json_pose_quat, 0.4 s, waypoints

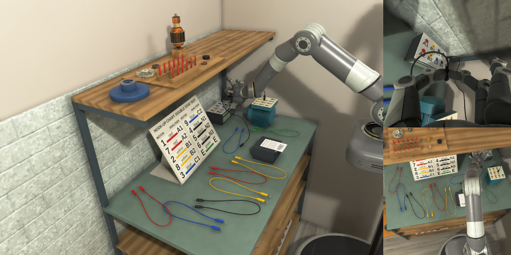R 823 -274 194, 71 -52 -47, 10 -59 80, 4, tips 0 -15 159, 30 102 173, 0 12 160, -30 102 172. Base. Camera 160 1200 910, 47 -73 -49, -86 -51 -6
{"arm": {"position": [0.823, -0.274, 0.194], "rotation": [0.399, 0.831, 0.216, 0.322], "gripper": 0.004, "thumb": [0.000, -0.015, 0.159], "index": [0.030, 0.102, 0.173], "middle": [0.000, 0.012, 0.160], "ring": [-0.030, 0.102, 0.172]}, "base": [0.000, 0.000, 0.000]}

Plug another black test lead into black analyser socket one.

{"arm": {"position": [0.889, -0.328, 0.213], "rotation": [0.332, 0.802, -0.042, 0.495], "gripper": 0.000, "thumb": [0.000, 0.000, 0.149], "index": [0.030, 0.099, 0.175], "middle": [0.000, -0.013, 0.142], "ring": [-0.030, 0.098, 0.175]}, "base": [0.000, 0.000, -0.001]}
